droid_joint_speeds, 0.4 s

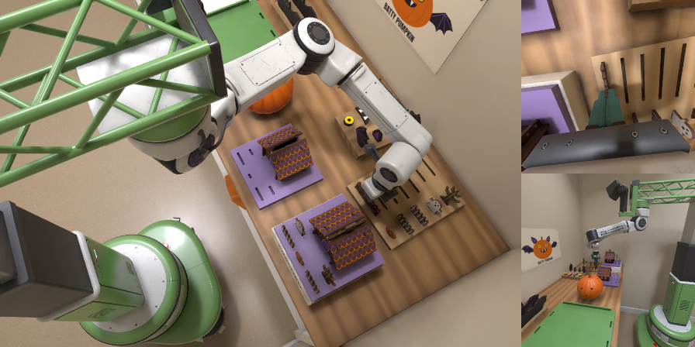R joints -27 76 110 91 -75 -71 17, 750 -166 72, 0 0 -100, 100 7 0, 5. Torso joints 571. Base. Camera 331 -334 1076, 16 33 -93, 90 -43 0

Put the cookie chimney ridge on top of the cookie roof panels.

[-0.28, 0.28, -0.16, 0.50, -0.16, -0.21, -0.51, 0.95, -0.001, 0.000, 0.000, 0.000]
